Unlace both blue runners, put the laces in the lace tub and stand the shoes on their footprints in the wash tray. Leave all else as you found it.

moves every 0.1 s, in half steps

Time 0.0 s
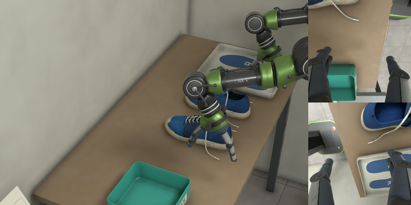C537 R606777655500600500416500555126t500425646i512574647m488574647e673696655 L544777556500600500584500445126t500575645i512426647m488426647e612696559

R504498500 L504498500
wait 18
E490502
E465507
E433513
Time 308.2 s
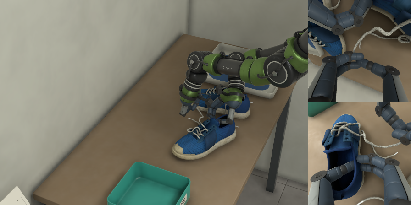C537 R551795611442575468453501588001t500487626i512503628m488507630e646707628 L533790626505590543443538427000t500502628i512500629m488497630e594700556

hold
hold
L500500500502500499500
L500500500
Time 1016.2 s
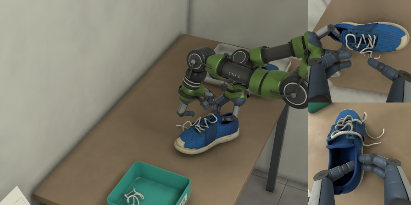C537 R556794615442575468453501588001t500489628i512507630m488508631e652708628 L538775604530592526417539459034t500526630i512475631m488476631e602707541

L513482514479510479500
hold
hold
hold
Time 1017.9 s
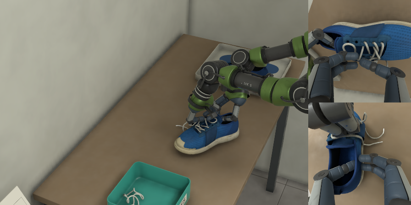C537 R556794615442575468453501588001t500489628i512507630m488508631e651708628 L543786606519593531412530462003t500509626i512489628m488489628e609709537

Lt500506505i500498503m500497503
hold
hold
Lt500502501
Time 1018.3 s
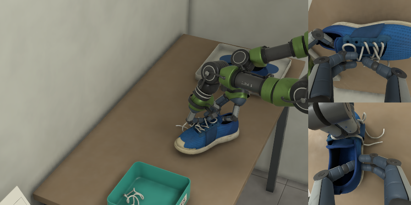C537 R556794615442575468453501588001t500489628i512507630m488508631e651708628 L543786606518593531412530463010t500514630i512488631m488487631e609709537

Li500499500
Lt500498500i500502500m500502500
Lt500495500i500505500m500505500
hold
Lt500495500i500505500m500505500
Lt500495500i500505500m500505500
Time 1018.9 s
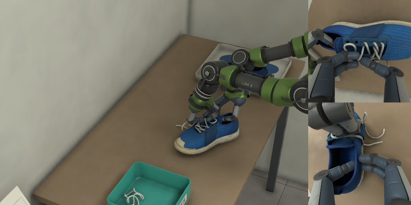C537 R556794615442575468453501588001t500489628i512507630m488508631e651708628 L543786606518593531412530463000t500509630i512492631m488492631e609709537

Lt500495500i500505500m500505500
Lt500494500i500506500m500505500
Lt500500499i500506499m500505500
Lt500497498i500503498m500502499
Lt500493495i500505496m500503497
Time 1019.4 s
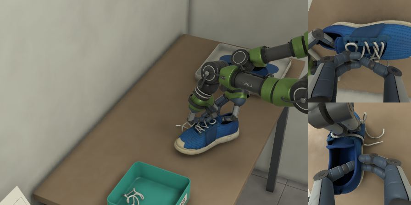C537 R556794615442575468453501588001t500489628i512507630m488508631e651708628 L543786606518593531412530463000t500507631i512495632m488497630e609709537

Li500505496m500503497
Lt500493497i500505498m500502499
Lt500494497i500505498m500502499
hold
Lt500493496i500506497m500503498
L501500502t500493495
Li500507496m500504498
L500498500t500492495
L501494497m500505497
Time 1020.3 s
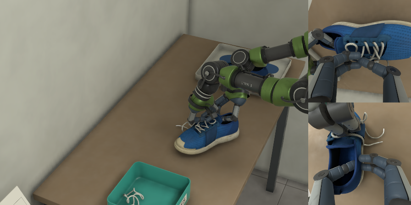C537 R556794615442575468453501588001t500489628i512507630m488508631e651708628 L543787606518593531412530463000t500505630i512495631m488498630e609709537

L499490494t500491494i500508496
L501488488
L503486481
L506484473
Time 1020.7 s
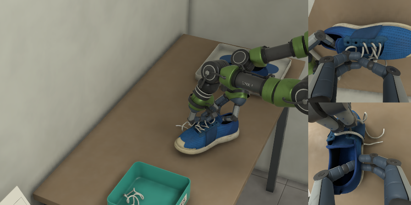C537 R556794615442575468453501588001t500489628i512507630m488508631e651708628 L543785604518593531412530463000t500505630i512495631m488498630e610709536

L506484464
L509486456t500491493i500509495m500506497
L508488464t500489492i500510494m500507496
L506494475
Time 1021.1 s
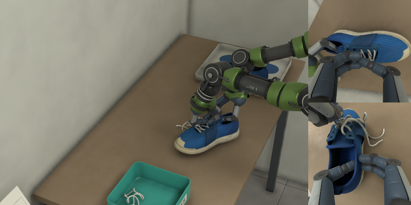C537 R557794615442575468452501588001t500489628i512507630m488508631e652708628 L544783598518593531412530462000t500504629i512495631m488499629e613710532

Lt500488492i500511494
L500496496t500488491m500507495
Li500511493m500508495
Lt500487490i500512493
Li500512492
Lt500486489i500513492m500509495
Lt500487490i500512493m500508495
L500498500t500497495i500502496m500498498
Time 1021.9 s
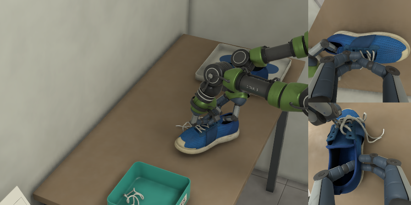C537 R557794615442575467452501588001t500489628i512507630m488508631e652708628 L544783597518593531412530463000t500504629i512495631m488499629e614710531

Lt500512499i500489499m500489500
Lt500520500i500484499m500477501
Lt500521501i500481500
Lt500515501i500486500m500484501
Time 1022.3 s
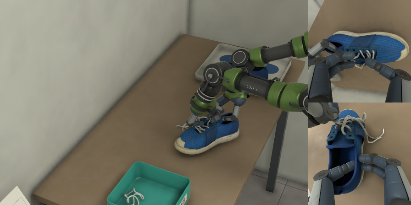C537 R557794615442575468452501588001t500489628i512507630m488508631e651708628 L544783597518593531412530463025t500522629i512480630m488480630e614710531

Lm500493501
Lt500502500i500497500
L503500501
L505500502
L506494504
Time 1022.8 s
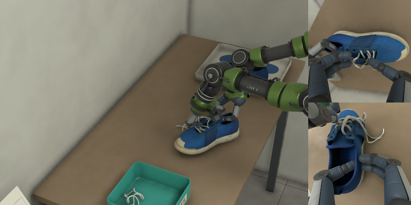C537 R557794615442575468452501588001t500489628i512507630m488508631e651708628 L544783597518593531412530462034t500526629i512475630m488475631e614710531

L510478502
L506462504498500496500
L497454512492500488500
L483456525486502480500
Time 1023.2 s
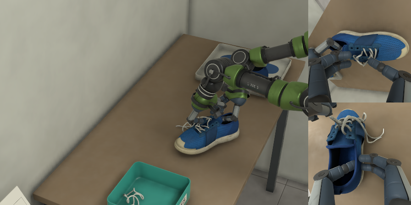C537 R557794615442575468452501588001t500489628i512507630m488508631e651708628 L545778598520593530413531462034t500526629i512475630m488475631e614710531

L469464543478502470500
L463474550476504467500
L472482541482502475500
hold
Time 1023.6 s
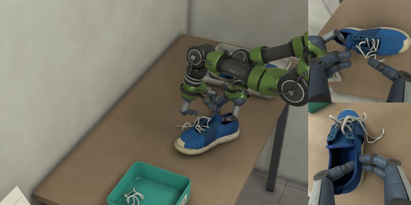C537 R556794615442575468452501588001t500489628i512506630m488508631e651708628 L540774604535592520418540459034t500526629i512475630m488475631e600706544

L499494507496500495500
hold
L502498499
Lt500499501i500501501m500502500
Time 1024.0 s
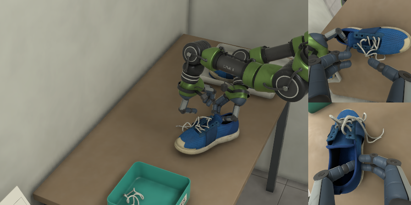C537 R557794615442575468453501588001t500489628i512507630m488508631e652708628 L540773605537591518419541459034t500526629i512475630m488475631e598705546

L502502499493508499500t500490501i500510501m500505500
L507506497484518498500t500490500i500510500m500505500
L513510494475528498500t500494500i500505500m500505500
L516512493472532497500t500496500i500504500m500505500
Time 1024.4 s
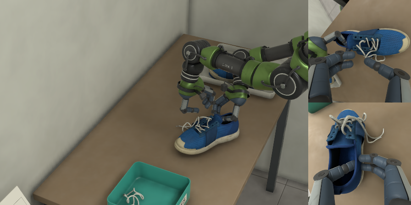C537 R557794615442575468453501588001t500489628i512506630m488508631e652708628 L540774604539592509416539462019t500518630i512483631m488480631e597704548

L516512493471534498500t500499500i500501500m500501500
L516512493471534498500t500495497i500504498m500502498
L519514494471532498500t500499500i500501500m500503500
L518516492471532498500i500501500
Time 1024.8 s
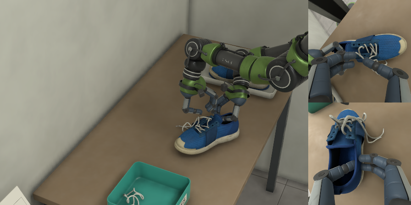C537 R557794615442575468453501588001t500489628i512506630m488508631e652708628 L543776603540591487410535472013t500515628i512485630m488483630e595701553

L518520492477526497500m500502501
L517524490484518498500
L519530489491510500500
L517532488
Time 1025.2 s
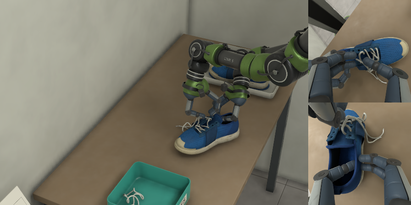C537 R557794615442575468453501588001t500489628i512506630m488508631e652708628 L545780601538588473408533479014t500516630i512485631m488485631e594700557

L513528490498502501500
hold
hold
L504502498
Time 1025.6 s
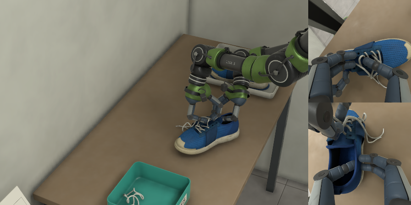C537 R557794615442575468453501588001t500489628i512506630m488508631e652708628 L547783600538588471408533480014t500516630i512485631m488485631e595700557

hold
hold
Lt500495500i500505500m500505500
hold
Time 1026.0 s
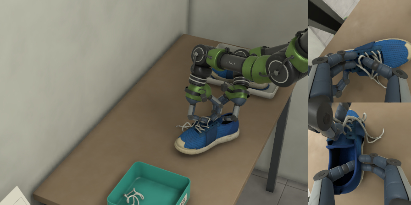C537 R557794615442575468453501588001t500489628i512507630m488508631e652708628 L547784599538588471408533480010t500514630i512487631m488487631e595700557

Lt500494500i500505500m500505500
Lt500494500i500505500m500505500
Lt500494500i500505500m500505500
Lt500494500i500505500m500505500
